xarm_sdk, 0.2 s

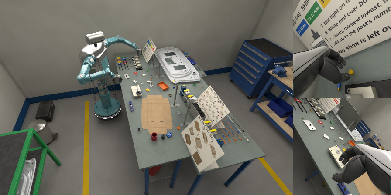R 411 -335 249, -1 0 -100, 70 71 -1, 45, tips 15 17 125, 24 76 125, 6 77 125. L 435 709 53, 0 -1 -100, -66 -75 0, 26, tips 15 -26 124, 24 -68 125, 6 -67 125. Base. Camera 1052 -1784 1466, -14 71 -69, 98 20 0
right.set_servo_cartesian([411.1, -334.7, 249.0, -179.6, -0.1, 135.6])
right.set_gripper_position(399)
right.move_thumb(15.3, 16.6, 124.6)
right.move_index(24.3, 76.3, 125.4)
right.move_middle(6.1, 77.1, 125.4)
left.set_servo_cartesian([434.8, 709.4, 52.8, 179.7, -0.1, -41.7])
left.set_gripper_position(230)
left.move_thumb(15.2, -26.2, 124.5)
left.move_index(23.7, -67.6, 125.2)
left.move_middle(5.9, -66.9, 125.4)
base.move(0.0, 0.0, 0.0)

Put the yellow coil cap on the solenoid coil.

right.set_servo_cartesian([411.3, -334.6, 248.8, -179.5, -0.2, 135.6])
right.set_gripper_position(402)
right.move_thumb(15.5, 17.0, 124.6)
right.move_index(24.3, 76.4, 125.3)
right.move_middle(6.1, 77.2, 125.3)
left.set_servo_cartesian([435.8, 708.6, 29.8, 179.7, -0.1, -41.6])
left.set_gripper_position(221)
left.move_thumb(15.2, -27.6, 124.5)
left.move_index(23.8, -67.1, 125.3)
left.move_middle(5.9, -65.5, 125.4)
base.move(-0.1, -0.1, 0.0)
